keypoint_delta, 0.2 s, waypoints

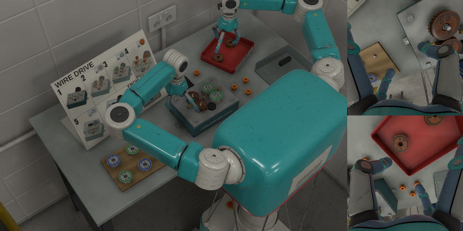R 202 1307 1367, -1 100 0, 89 1 -46, 61, tips 0 -37 123, 96 0 109, 0 37 123, -96 0 109. L -7 1308 1039, 0 100 1, 57 -1 82, 60, tips 0 36 123, 97 0 108, 0 -37 123, -96 0 109. Base. Camera 1453, -1 80 60, 100 1 0

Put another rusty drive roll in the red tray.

R480500440489500482511500518t500500500i500500500m500500500r500500500 L450500460496500497504500503t500500499i499500501r501500501 B500500500
